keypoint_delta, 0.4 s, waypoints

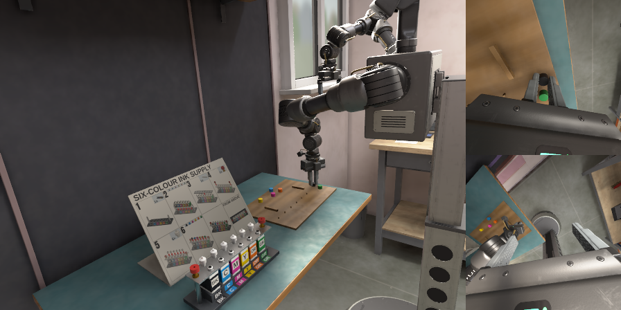R 481 176 1514, 0 100 0, 89 0 46, 110. L 343 577 1343, 0 100 0, 95 0 31, 19. Base. Camera 606, -3 28 96, 100 10 0

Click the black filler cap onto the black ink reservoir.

R500500500 L491421486490499498509499502 B500500500
